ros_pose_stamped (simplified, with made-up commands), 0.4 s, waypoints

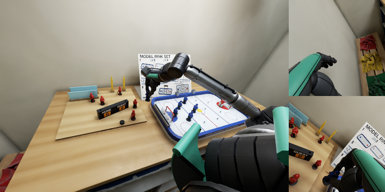R 405 -421 155, 13 -3 -99, 92 -38 13, 3, tips 15 33 124, 16 57 125, 6 45 63, -10 42 56, -22 42 50. L 314 463 233, 0 0 -100, -100 0 0, 96, tips 15 12 123, 21 -106 124, 4 -106 125, -13 -107 122, -28 -104 102. Base. Head -46 29. Camera 127 -65 438, 54 -63 -56, -71 -70 10
right_pose: {position: {x: 0.4053, y: -0.4209, z: 0.1548}, orientation: {x: 0.829, y: 0.555, z: 0.045, w: 0.048}}
right_gripper: {position: 0.0031}
right_thumb: {thumb_x: 0.0152, thumb_y: 0.0330, thumb_z: 0.1238}
right_index: {index_x: 0.0163, index_y: 0.0574, index_z: 0.1252}
right_middle: {middle_x: 0.0063, middle_y: 0.0448, middle_z: 0.0631}
right_ring: {ring_x: -0.0103, ring_y: 0.0424, ring_z: 0.0559}
right_little: {little_x: -0.0220, little_y: 0.0419, little_z: 0.0505}
left_pose: {position: {x: 0.3140, y: 0.4627, z: 0.2329}, orientation: {x: 0.707, y: -0.707, z: 0.000, w: 0.001}}
left_gripper: {position: 0.0960}
left_thumb: {thumb_x: 0.0150, thumb_y: 0.0120, thumb_z: 0.1231}
left_index: {index_x: 0.0211, index_y: -0.1057, index_z: 0.1242}
left_middle: {middle_x: 0.0040, middle_y: -0.1062, middle_z: 0.1253}
left_ring: {ring_x: -0.0125, ring_y: -0.1069, ring_z: 0.1215}
left_little: {little_x: -0.0282, little_y: -0.1044, little_z: 0.1022}
base: {forward: 0.0000, left: 0.0000, turn_left: 0.000}
head: {pan: -0.799, tilt: 0.501}

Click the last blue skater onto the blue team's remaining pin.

right_pose: {position: {x: 0.3387, y: -0.4906, z: 0.1546}, orientation: {x: 0.944, y: 0.324, z: 0.025, w: 0.056}}
right_gripper: {position: 0.0000}
right_thumb: {thumb_x: 0.0164, thumb_y: 0.0449, thumb_z: 0.1200}
right_index: {index_x: 0.0179, index_y: 0.0469, index_z: 0.1216}
right_middle: {middle_x: 0.0063, middle_y: 0.0443, middle_z: 0.0633}
right_ring: {ring_x: -0.0105, ring_y: 0.0427, ring_z: 0.0558}
right_little: {little_x: -0.0216, little_y: 0.0419, little_z: 0.0503}
left_pose: {position: {x: 0.3141, y: 0.4628, z: 0.2329}, orientation: {x: 0.707, y: -0.707, z: 0.000, w: 0.000}}
base: {forward: 0.0000, left: 0.0001, turn_left: 0.000}
head: {pan: -0.796, tilt: 0.500}
